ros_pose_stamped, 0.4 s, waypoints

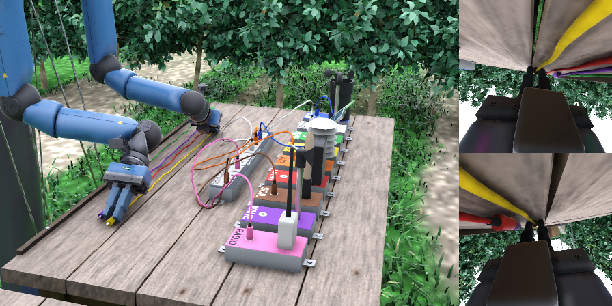R 401 -344 18, 0 -82 -57, 100 -1 0, 13. L 410 340 18, 2 82 -57, -100 3 0, 13. Base. Camera 971 -1377 582, -27 90 -34, 96 29 1
right_pose: {position: {x: 0.4009, y: -0.3439, z: 0.0184}, orientation: {x: 0.629, y: 0.624, z: -0.328, w: 0.327}}
right_gripper: {position: 0.0126}
left_pose: {position: {x: 0.4100, y: 0.3400, z: 0.0184}, orientation: {x: -0.619, y: 0.634, z: 0.324, w: 0.332}}
left_gripper: {position: 0.0126}
base: {forward: 0.0000, left: 0.0000, turn_left: 0.000}

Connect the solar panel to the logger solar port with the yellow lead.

right_pose: {position: {x: 0.4293, y: -0.2955, z: 0.0971}, orientation: {x: 0.755, y: 0.555, z: -0.166, w: 0.306}}
right_gripper: {position: 0.0002}
left_pose: {position: {x: 0.4559, y: 0.3198, z: 0.0995}, orientation: {x: -0.723, y: 0.600, z: 0.194, w: 0.282}}
left_gripper: {position: 0.0000}
base: {forward: -0.0001, left: -0.0001, turn_left: 0.000}
